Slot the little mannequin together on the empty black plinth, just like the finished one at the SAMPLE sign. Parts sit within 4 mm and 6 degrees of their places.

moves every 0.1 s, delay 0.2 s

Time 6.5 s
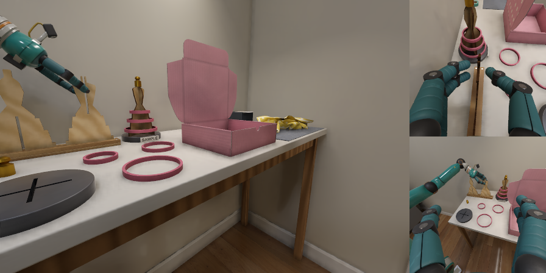C511 R524439302414530542545506589126t500425646i512574647m488574647e635465277 L418488369552564557571504430026t500522646i512479647m488479647e392478266 E479511

Lt500495500i500505500m500505500
Lt500495500i500505500m500505500
Lt500495500i500505500m500505500
Lt500495500i500505500m500505500
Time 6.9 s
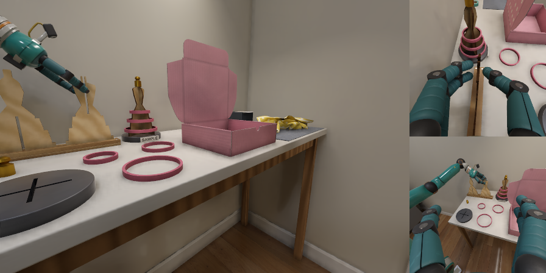C511 R524439302414530542545506589126t500425646i512574647m488574647e635465277 L418488369552564557571504430014t500516646i512485647m488485647e392478266 E479511

Lt500495500i500505500m500505500
Lt500495500i500506500m500506500
Lt500499500i500501500m500501500
Lt500492496i500506497m500506497
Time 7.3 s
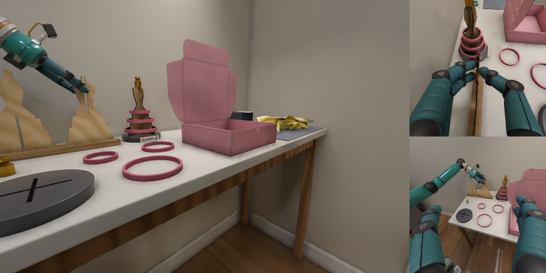C511 R524439302414530542545506589126t500425646i512574647m488574647e635465277 L418488369552564557571504430002t500510646i512491647m488491647e392478266 E479511

Lt500483490i500512493m500512493
Lt500478487i500517491m500517491
Lt500480488i500516492
Lt500480489
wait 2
E509499
E533496
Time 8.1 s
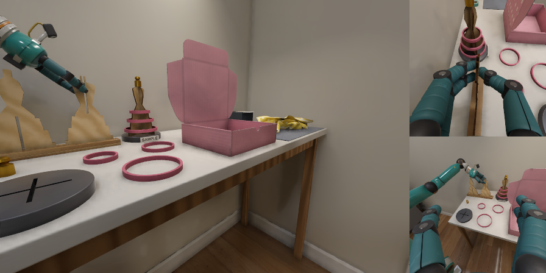C511 R524439302414530542545506589126t500425646i512574647m488574647e635465277 L418488369552564557571504430000t500508645i512492646m488492646e392478266 E479511

E564493
E588490
E594489
E578491
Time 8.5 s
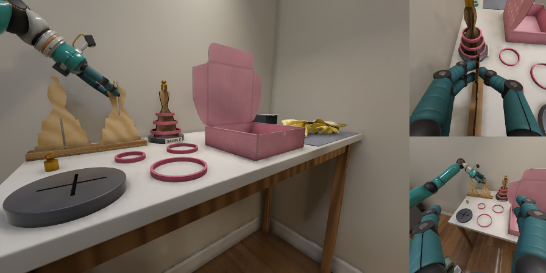C511 R535443297420530552556506582126t500425646i512574647m488574647e643469258 L439493377559564549561504421000t500508645i512492646m488492646e400482279 E489510

E548495
hold
hold
hold
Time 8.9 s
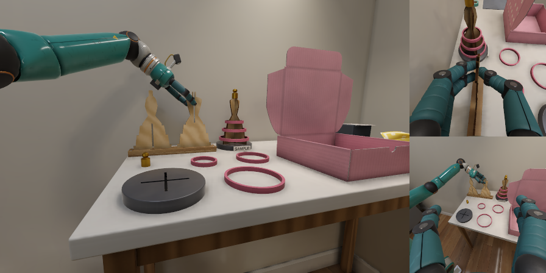C509 R554442282442530576580506559126t500425646i512574647m488574647e642468209 L489491389572564527532504405000t500508645i512492646m488492646e420481309 E507508

hold
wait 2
L500493500
L500486500
L500483498
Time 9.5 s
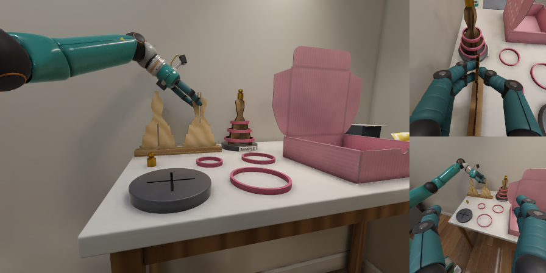C509 R555442280444530577582506557126t500425646i512574647m488574647e641468205 L494492390573564525529504404000t500508645i512492646m488492646e422481311 E508508

L499484496
L498488489
L498493481
L496496472
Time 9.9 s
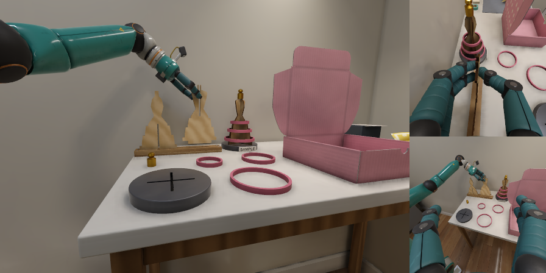C509 R555442280444530577582506557126t500425646i512574647m488574647e641468205 L494485389573564525529504404000t500508645i512492646m488492646e422478312 E508508

L494497463499501500500
L493497456
L493497451499502500500
L492497449
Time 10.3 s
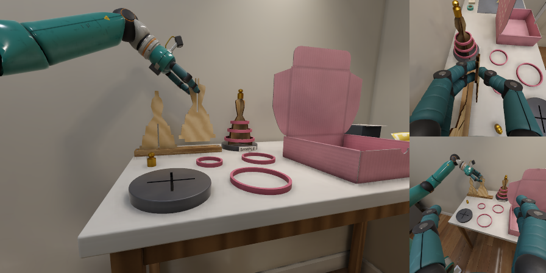C509 R555442280444530577582506557126t500425646i512574647m488574647e641468205 L492483377573564525529504404000t500508645i512492646m488492646e412481308 E508508

L492496449
L493496448499502500500
L493496449
L493497450
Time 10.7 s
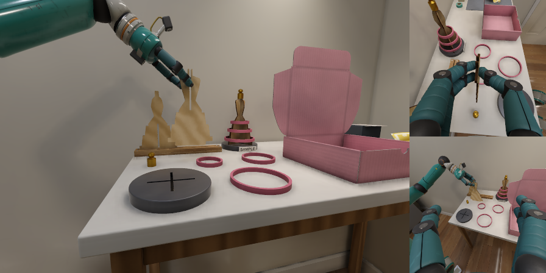C509 R555442280444530577582506557126t500425646i512574647m488574647e641468205 L489481354573564524528504404000t500508645i512492646m488492646e397483299 E508508

L493497450499502500500
L493497456
L494498463
L496502472
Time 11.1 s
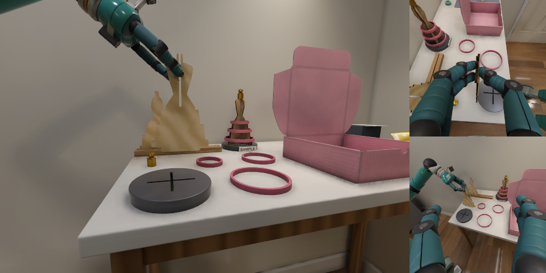C509 R555442280444530577582506557126t500425646i512574647m488574647e641468205 L486480331573564522526504404000t500508645i512492646m488492646e386481290 E508508

L498507481499501500500
L499512489
L499515495
L499510498
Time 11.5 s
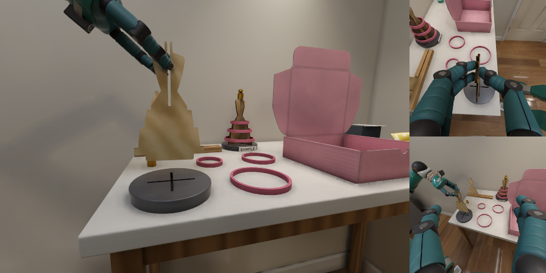C509 R555442280444530577582506557126t500425646i512574647m488574647e641468205 L484482318573565521525503403000t500508645i512492646m488492646e379479283 E508508

hold
hold
L501503500501499500500
L502507500502498499500
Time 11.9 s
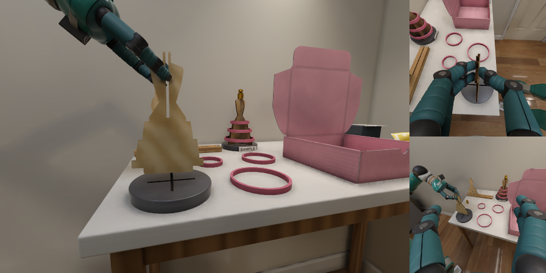C509 R555442280444530577582506557126t500425646i512574647m488574647e641468205 L484486317573565521525503403000t500508645i512492646m488492646e378481281 E508508

L502508499503497499500
L501506498503497500500
L500504499
L500501500
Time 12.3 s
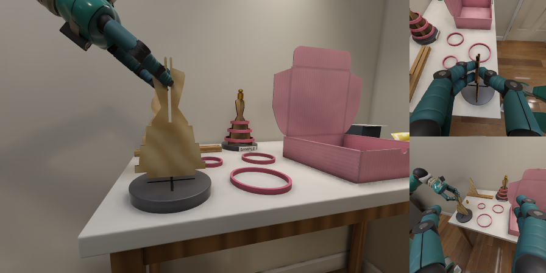C509 R555442280444530577582506557126t500425646i512574647m488574647e641468205 L485488317573563524527505404000t500508645i512492646m488492646e377482280 E508508

hold
hold
L501501500501500500500
L501502499
L500503499
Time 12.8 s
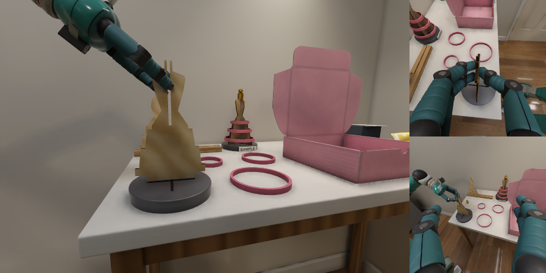C509 R555442280444530577582506557126t500425646i512574647m488574647e641468205 L485489316573563526529506404000t500508645i512492646m488492646e377481280 E508508

L499503500
L500503500
L500504500
L500504500
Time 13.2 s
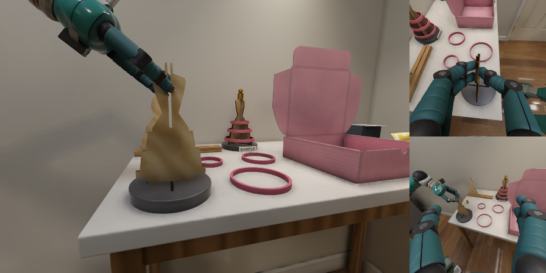C509 R555442280444530577582506557126t500425646i512574647m488574647e641468205 L485490316573563527529507404000t500508645i512492646m488492646e377482279 E508508

L500503500
L500503500
L500504500
L500503500
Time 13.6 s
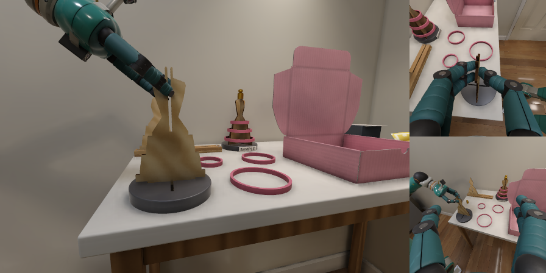C509 R555442280444530577582506557126t500425646i512574647m488574647e641468205 L485492316573563527529507404000t500508645i512492646m488492646e376483279 E508508

L500502500
hold
hold
L500500500
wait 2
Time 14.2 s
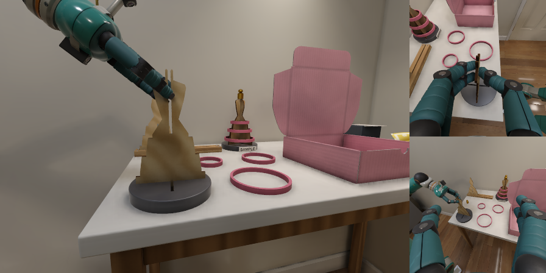C509 R555442280444530577582506557126t500425646i512574647m488574647e641468205 L485492316573563527529507404000t500508645i512492646m488492646e376483279 E508508

Lt500481490i500517492m500517492
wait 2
Lt500490495i500509496m500509496
Lt500499500i500500501m500500501
Lt500501500i500498500m500498500
Lt500502500i500497500m500497500
Lt500503499i500497499m500497499
Lt500508500i500492500m500492500
Lt500511500i500490500m500490500
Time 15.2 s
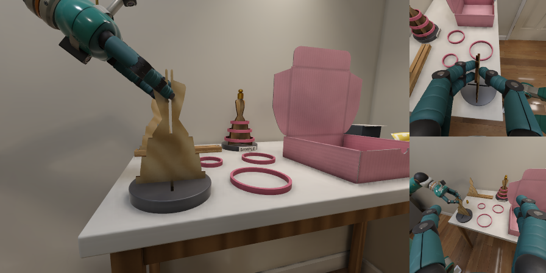C509 R555442280444530577582506557126t500425646i512574647m488574647e641468205 L485492316573563527529507404003t500510645i512490647m488490647e376483279 E508508

hold
Lm500495500
hold
Li500499500
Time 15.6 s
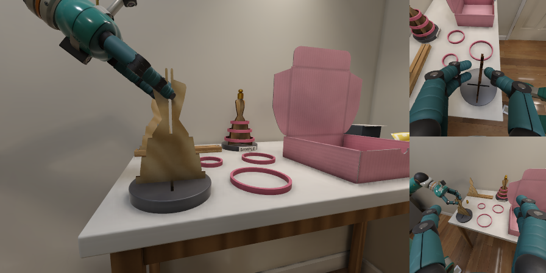C509 R555442280444530577582506557126t500425646i512574647m488574647e641468205 L485492316573563527529507404023t500521645i512481646m488481646e376483279 E508508

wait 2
L491493497t500501501
L481486495
L470483494
L463484496499500499500e482500468
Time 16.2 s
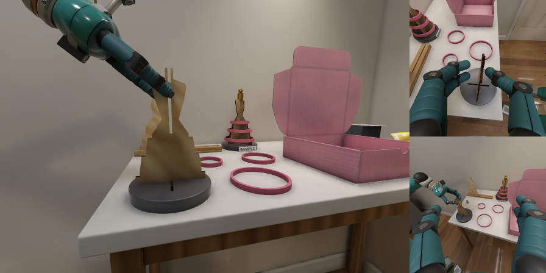C509 R555442281444530577582506557126t500425646i512574647m488574647e641468205 L483491316573563527529507404025t500522645i512479647m488479646e375482277 E508508

L461489500e488516474
L461494504499500499500
L465500511499500499500
L471506519499500499500
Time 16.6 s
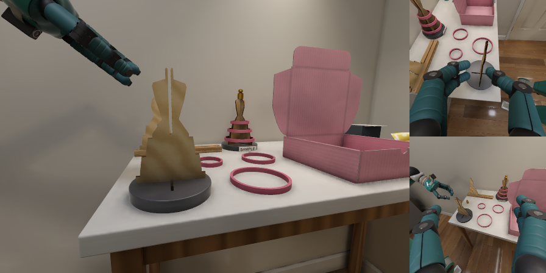C509 R555442280444530577582506557126t500425646i512574647m488574647e641468205 L469485314573563526529506404026t500523646i512479647m488479646e368482265 E508508

L477512528500500499500
L481517536500500499500
L482520541500500498500
L483522545
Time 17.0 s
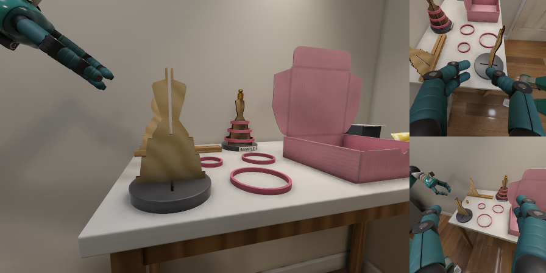C509 R555442280444530577582506557126t500425646i512574647m488574647e641468205 L455486322575561526529505404026t500523646i512479647m488479646e368491261 E508508

L485522547501499499500
L488521548501499499500
L492520549
L495519550
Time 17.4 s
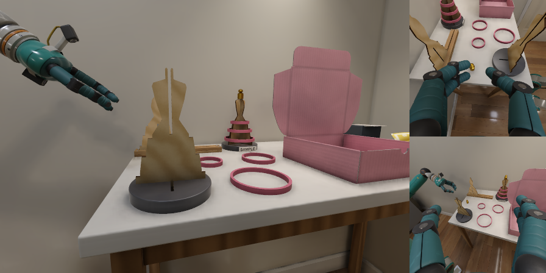C509 R555442280444530577582506557126t500425646i512574647m488574647e641468205 L448496342576559526529504404026t500523646i512479647m488479646e372495267 E508508

L497517548500499500500
L499515545
L501513537
L504512528
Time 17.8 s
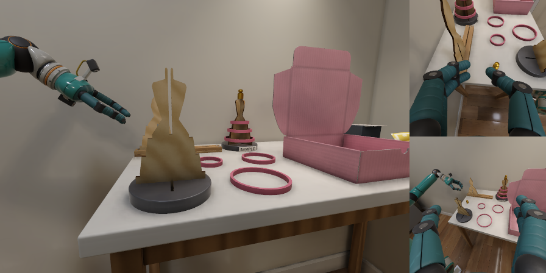C509 R555442281444530577582506557126t500425646i512574647m488574647e641468205 L445504363577559526529504404026t500523646i512479647m488479646e382498281 E508508

L508512518
L511511511
L508507505
hold
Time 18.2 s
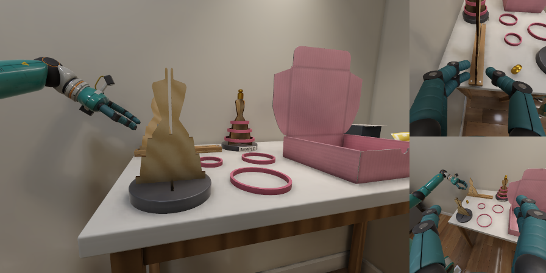C509 R555442280444530577582506557126t500425646i512574647m488574647e641468205 L446509376577559526529504404026t500522646i512479647m488479646e391498291 E508508

L500500500500500500500
hold
hold
L506503501500499500500
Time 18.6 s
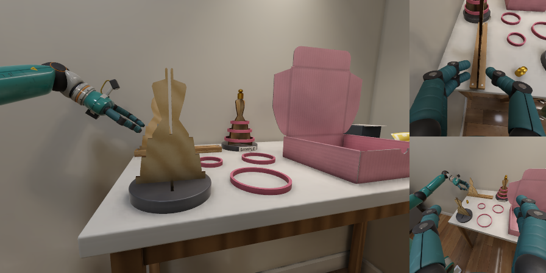C509 R555442280444530577582506557126t500425646i512574647m488574647e641468205 L448511378577559526529504405026t500522646i512479647m488479646e392499292 E508508

L511506503499498500500
L512508504499498500500
L511508504
L510508503
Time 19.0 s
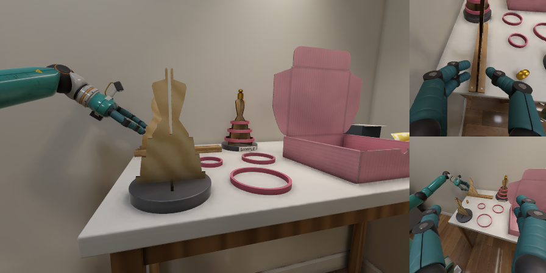C509 R555442280444530577582506557126t500425646i512574647m488574647e641468205 L451513379576559527531504405026t500522646i512479647m488479646e393500292 E508508

L509507503
L506504502
hold
hold
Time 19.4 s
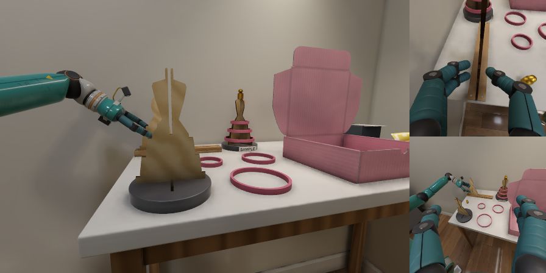C509 R555442280444530577582506557126t500425646i512574647m488574647e641468205 L455516380576559527532503405026t500522646i512479647m488479646e396501293 E508508

Lt500495500i500504500m500504500
Lt500494500i500505500m500505500
Lt500494500i500505500
Lt500494500i500505500m500505500
Lt500494500i500505500m500505500
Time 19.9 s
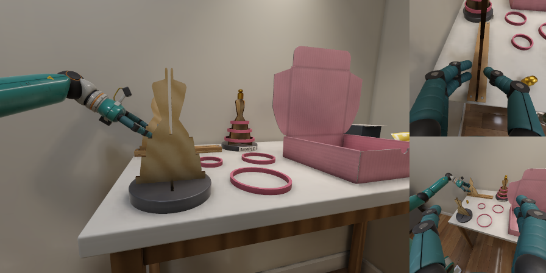C509 R555442280444530577582506557126t500425646i512574647m488574647e641468205 L456516380576559528532504405018t500518646i512483647m488483647e396502293 E508508

Lt500494500i500505500m500505500
Lt500494500i500505500m500505500
Lt500494500i500505500m500505500
Li500505500m500505500
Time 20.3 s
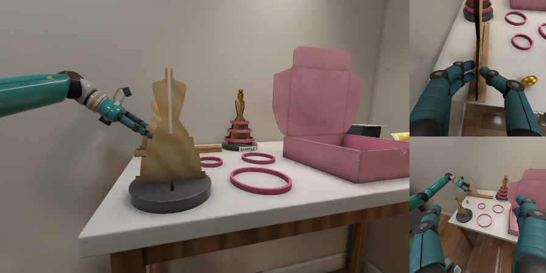C509 R555442280444530577582506557126t500425646i512574647m488574647e641468205 L456516380576559528532504405006t500511646i512488647m488488647e396502293 E508508

Lt500499499i500501500m500505500
Lt500493497i500504498m500504498
Lt500485492i500511495m500509495
Lt500477487i500516492m500515492
Lt500477487i500517492m500516492
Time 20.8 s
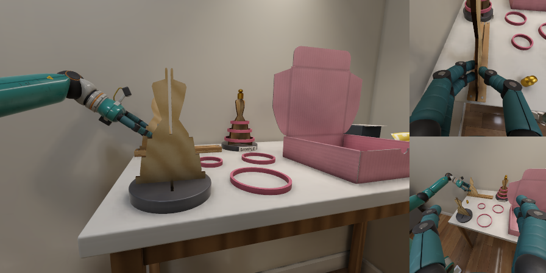C509 R555442280444530577582506557126t500425646i512574647m488574647e641468205 L455516380576559528532504405001t500509646i512491647m488491647e396501293 E508508

hold
Lt500479488i500517492m500516492
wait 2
L499493500
L499485500
L500480500500499500500
L502480499500497500500
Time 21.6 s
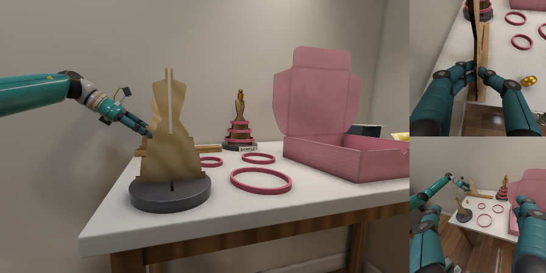C509 R555442281444530577582506557126t500425646i512574647m488574647e641468205 L455515380576559528532504405000t500507645i512491647m488492646e396501293 E508508

L503480497500494500500
L503479496500491500500
L503478494500488499500
L504477493500486499500
